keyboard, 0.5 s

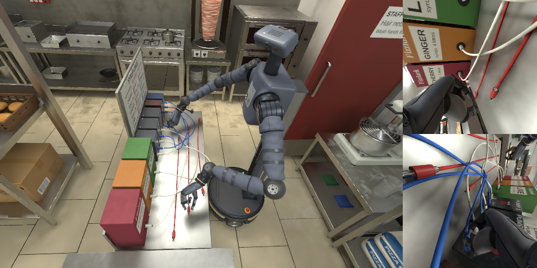R -191 952 1056, -73 69 5, 10 17 -98, 1, tips 17 36 124, 16 60 125, 7 45 62, -10 43 56, -22 42 50. L -8 930 419, 3 68 -73, 100 0 4, 9, tips 15 -30 125, 15 -64 125, 6 -43 74, -10 -40 66, -21 -39 60. Base. Camera 1002, 4 70 72, 100 -6 0

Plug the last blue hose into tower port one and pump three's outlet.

R> a1 x1 thumb -2 0 1 L> x1
